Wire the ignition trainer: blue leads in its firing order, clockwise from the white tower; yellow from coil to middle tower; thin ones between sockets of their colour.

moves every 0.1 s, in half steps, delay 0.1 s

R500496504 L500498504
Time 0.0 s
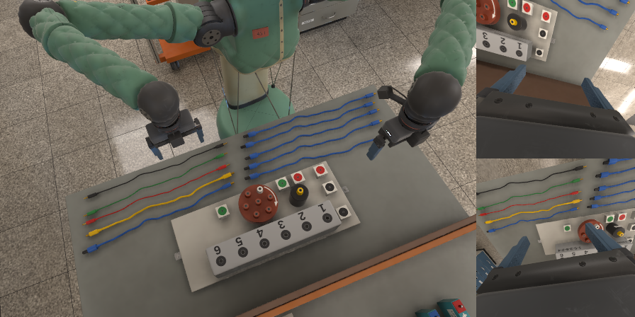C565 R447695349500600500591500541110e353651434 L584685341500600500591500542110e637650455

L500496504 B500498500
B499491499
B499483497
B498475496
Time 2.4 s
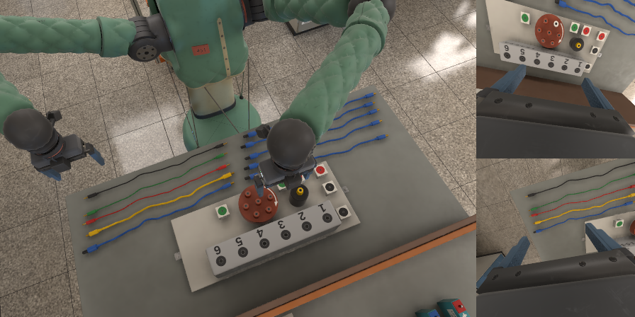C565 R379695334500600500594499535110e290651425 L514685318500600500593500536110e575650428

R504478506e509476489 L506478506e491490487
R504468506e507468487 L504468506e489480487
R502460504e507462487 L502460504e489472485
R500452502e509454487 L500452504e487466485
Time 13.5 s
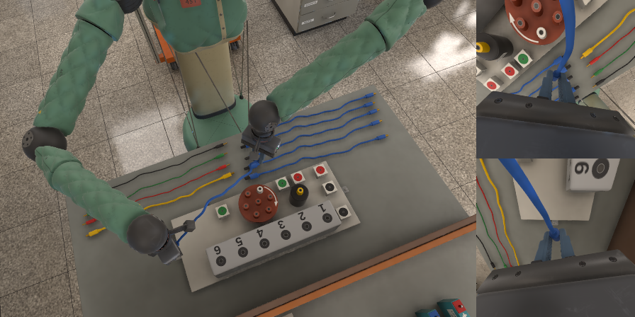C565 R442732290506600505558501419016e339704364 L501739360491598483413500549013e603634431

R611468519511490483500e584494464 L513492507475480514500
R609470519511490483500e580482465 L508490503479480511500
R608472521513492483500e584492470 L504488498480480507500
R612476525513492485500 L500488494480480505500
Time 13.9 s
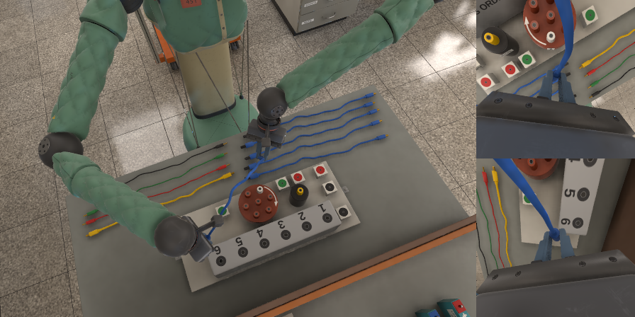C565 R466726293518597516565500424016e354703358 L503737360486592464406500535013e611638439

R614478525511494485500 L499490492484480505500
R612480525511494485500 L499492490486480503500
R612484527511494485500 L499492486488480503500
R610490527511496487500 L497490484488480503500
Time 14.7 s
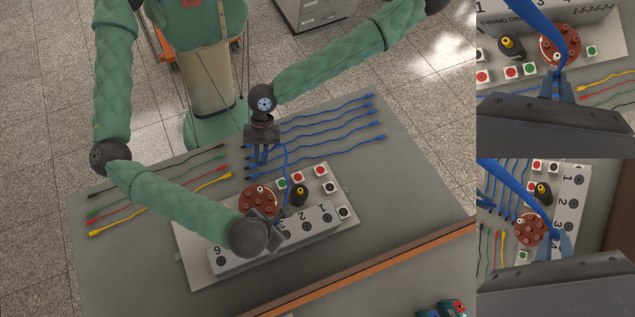C565 R515721304535586536571501429016e391705352 L502734353498583444400500504013e610644436

R608510527511498485500 L496500472490478499500
R604516527511498485500 L494502470488478499500
R600524529513496485500 L494506468486476499500e465526462
R584532527513496487500 L498512468486478497500
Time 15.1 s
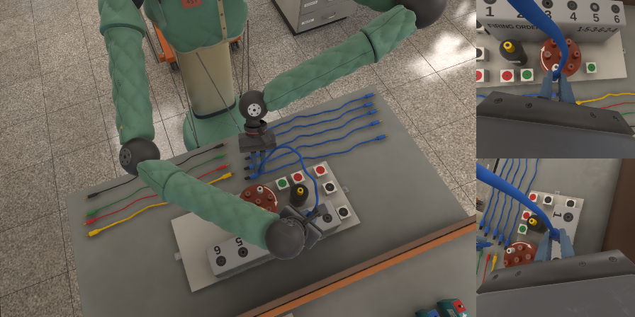C565 R539725309542578546573500432016e411709354 L502735346508578438401500487013e605649431

R566536522511498489500 L498514470488482497500
R545536515509498491500 L498516474488486497500
R527528510506500494500 L501512480490488497500
R511516507502500496500 L499506490
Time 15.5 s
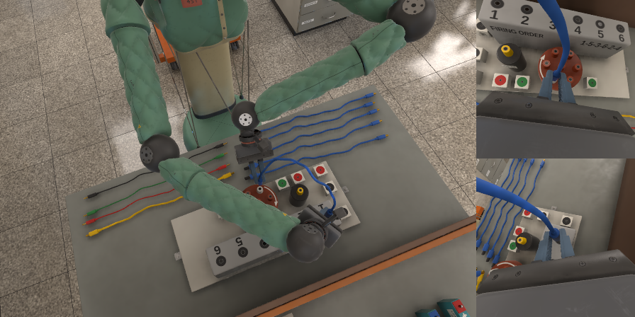C565 R553733313547571553575501433016e425712358 L502739340518572433404500474013e600654424

hold
hold
hold
hold
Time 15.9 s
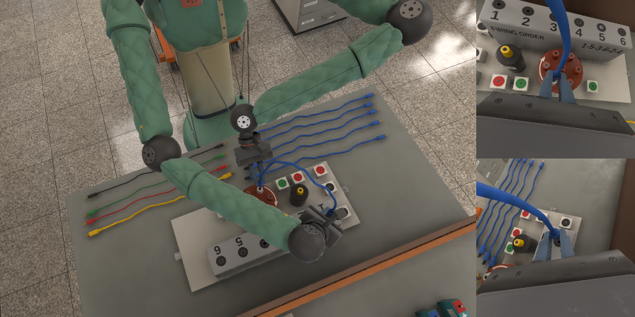C565 R554735314548570553575500433016e426714359 L502740339520571432404500472013e599656423

hold
R498496500
R496496500 L498500500
R496496500
hold
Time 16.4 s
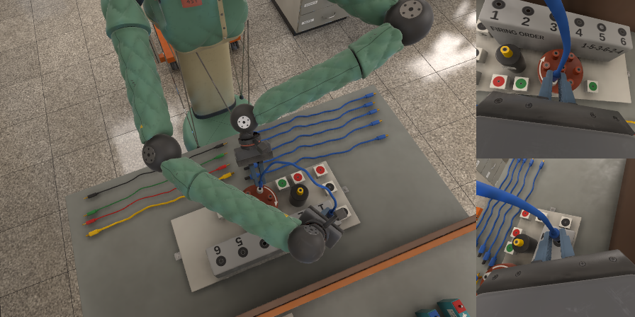C565 R554735313547570553575500433016e426714359 L502740338520571432404500472013e599656423

hold
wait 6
R498504502 L498504502
R498510502 L498512502
R498514502 L498516502e494516494
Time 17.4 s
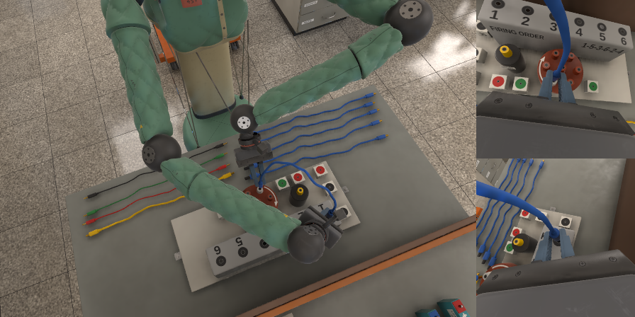C565 R554735313547570553575500433016e426714359 L502740338520571432404500472013e599656423

R498512502 L498514500e494514494
R498510502 L498510500e494512494
R498508502 L498512500
L498514500
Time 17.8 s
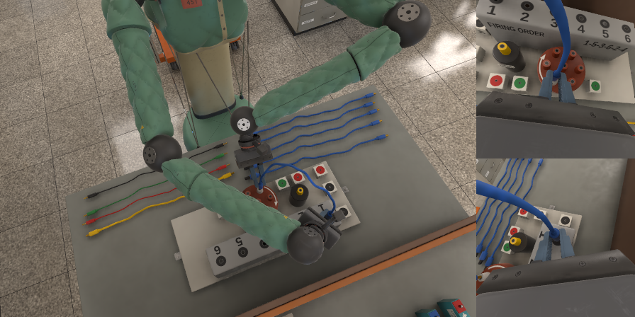C565 R554738313548570553575500433016e426715360 L502743339520570432404500472013e598657422

hold
hold
L498506500
R498508504 L498500500
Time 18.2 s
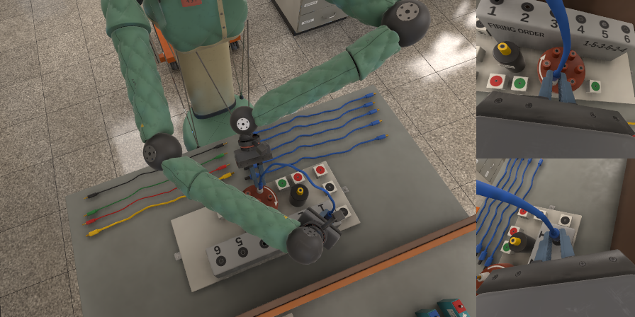C565 R554738313548570553575500433016e426715360 L502743339521569431404500472013e598658422

L498496500
L498494500
L498494502
hold
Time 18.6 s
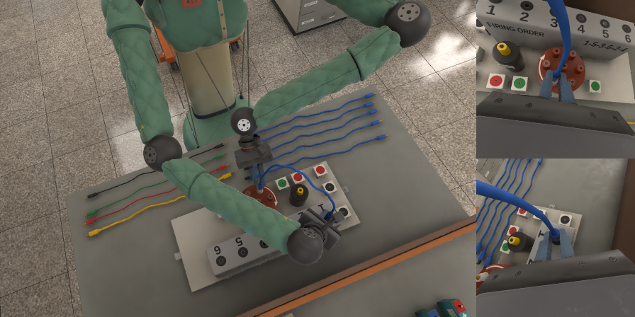C565 R554739313548570553575500433016e426715360 L502743338520571432404500472013e598657423

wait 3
L498496502
hold
L496496504
L496496504
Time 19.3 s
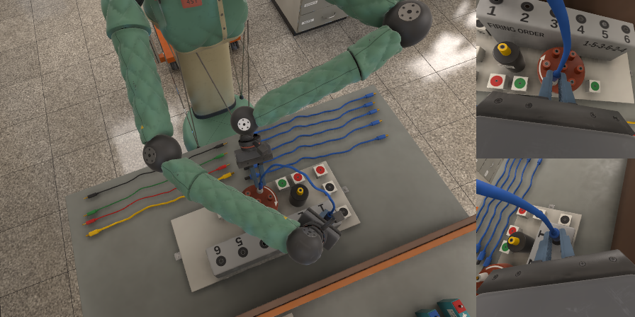C565 R554739313548570553574500433016e426716360 L502742338520571432404500472013e598657423

L498496502
hold
hold
L496498500
L494498498
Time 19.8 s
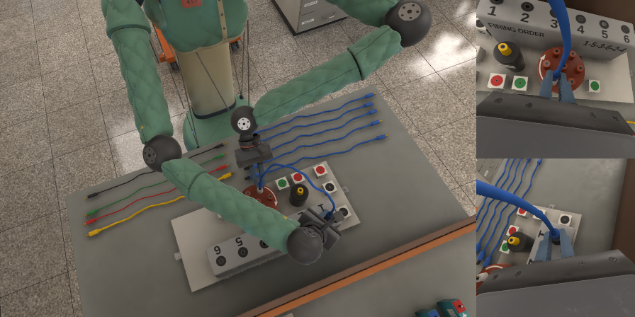C565 R554739313548570553574500433016e426716360 L502742339520571432404500472013e598657423

hold
L498500502
L498504502
L498508502
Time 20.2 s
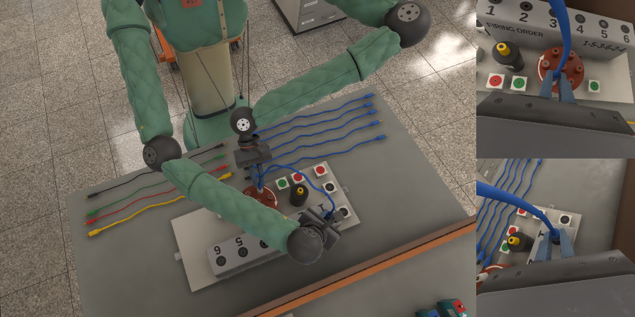C565 R554739313548570553574500433016e426716360 L501743338520571432404500472013e598657422

L498508502
L498506502
L498504502500500500500
hold
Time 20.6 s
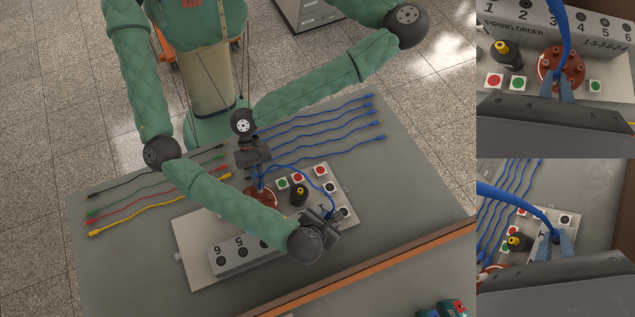C565 R554739313548570553574499433016e426716360 L501744338520570432404500472013e598659422

hold
R498508504 L498510502
R498518504 L498516502e494512494
R500528504 L498518502
R500528504 L498520502
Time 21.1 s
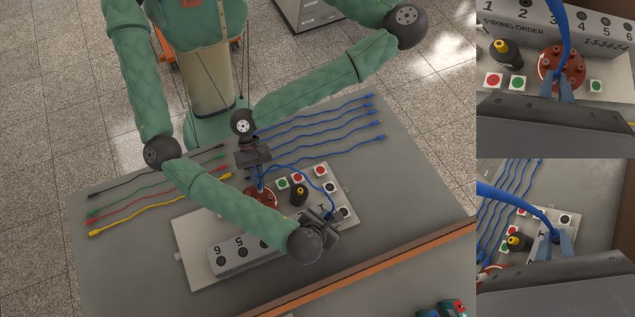C565 R554740313548570553574499433016e426716360 L501745338520570431404500472013e597659422

R500534504 L500526502
R500540504 L500530502
R500540504
hold
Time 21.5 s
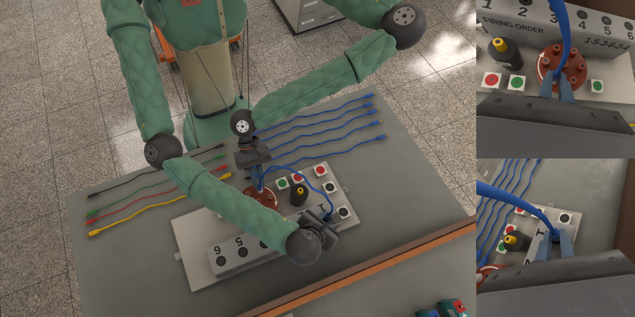C565 R553743313549569553575499433016e427717361 L501746338520568430404500472013e597661422

hold
R500512504 L498508502
R500494504 L498494502
R498490504 L498492502e498488498
